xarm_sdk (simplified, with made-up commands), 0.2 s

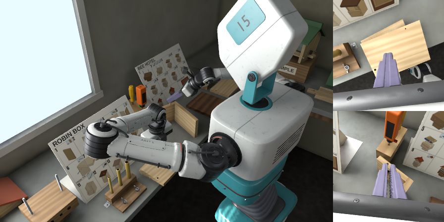R 581 -102 188, 64 29 -71, 42 -91 0, 6. L 386 153 121, 12 -11 -99, -5 -99 10, 0. Base. Camera -256 675 985, 59 -53 -61, -67 -74 -1
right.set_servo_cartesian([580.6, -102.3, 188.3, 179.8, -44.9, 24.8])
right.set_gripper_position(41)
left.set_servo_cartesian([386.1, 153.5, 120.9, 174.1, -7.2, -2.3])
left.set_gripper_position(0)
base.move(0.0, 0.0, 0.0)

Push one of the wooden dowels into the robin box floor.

right.set_servo_cartesian([599.9, -92.9, 180.3, 179.9, -44.9, 24.7])
right.set_gripper_position(0)
left.set_gripper_position(3)
base.move(-0.2, 0.0, 0.0)
